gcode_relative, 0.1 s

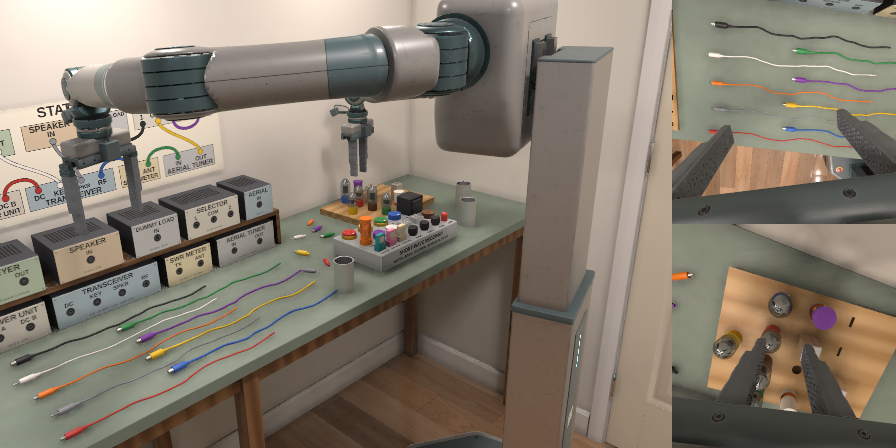R 642 -500 960, -1 1 -100, -7 -100 -1, 44. L 653 501 1143, 0 0 -100, 0 -100 0, 128. Base. Camera -340 1255 1577, 49 -79 -37, -86 -51 -3

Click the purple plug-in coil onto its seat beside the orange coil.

T1 G91 G1 X6.5 Y-10.5 Z-6.4 A-0.2 B0.1 C-0.2 S44.4
